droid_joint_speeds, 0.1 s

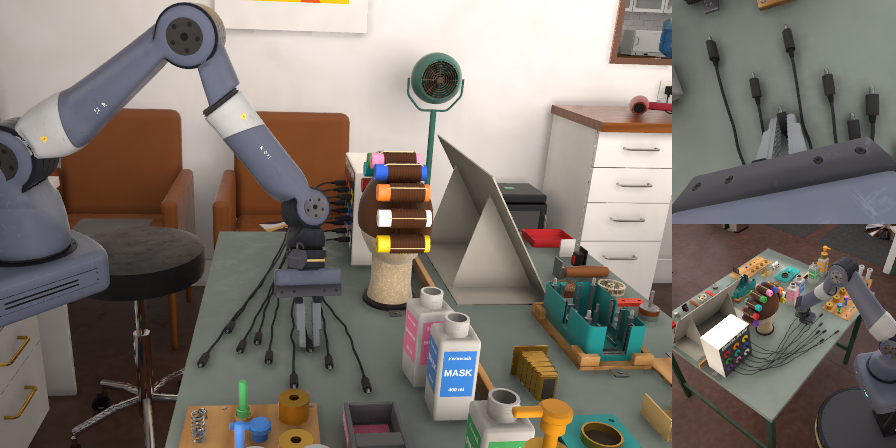R joints 53 61 80 -37 41 109, 294 -456 16, -27 -29 -92, -72 69 0, 12. Torso joints 524. Base. Camera -439 -1042 545, 76 56 -32, 60 -80 4

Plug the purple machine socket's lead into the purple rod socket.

[-0.01, -0.16, 0.16, -0.06, -0.12, -0.27, 1.00, 0.002, 0.000, 0.000, 0.00]
